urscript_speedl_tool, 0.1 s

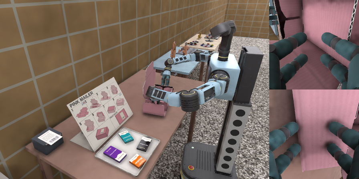R 249 729 1481, -23 71 -66, -23 -70 -67, 41, tips 19 -29 131, 19 28 131, -19 28 131, -19 -29 131. L 159 695 1230, 27 58 77, -19 82 -54, 19, tips 19 18 131, 19 -18 131, -19 -18 131, -19 18 131. Base. Camera 789, -1 46 89, 100 2 0

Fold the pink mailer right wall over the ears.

speedl(in_tool([0.003, 0.105, 0.007, 0.78, 0.02, 0.00]), a=5) # right
rq_move(165) # right
set_thumb([0.000, 0.000, 0.000]) # right
set_index([0.000, 0.000, 0.000]) # right
set_middle([0.000, 0.000, 0.000]) # right
set_ring([0.000, 0.000, 0.000]) # right
speedl(in_tool([0.000, 0.000, 0.000, 0.00, 0.00, 0.00]), a=5) # left
rq_move(195) # left
set_thumb([0.010, -0.003, 0.005]) # left
set_index([0.000, 0.000, 0.000]) # left
set_middle([0.000, 0.000, 0.000]) # left
set_ring([0.000, 0.004, -0.010]) # left
set_base([0.000, 0.000, 0.00])
